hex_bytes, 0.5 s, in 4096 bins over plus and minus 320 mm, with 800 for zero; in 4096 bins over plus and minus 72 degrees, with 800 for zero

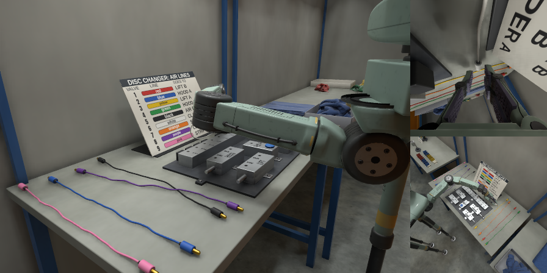R 92 321 1204, 22 66 72, -76 -34 55, 24. Base. Camera 362, -1 31 95, 100 2 0

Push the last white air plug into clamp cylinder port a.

848805842800800800CD0800800800
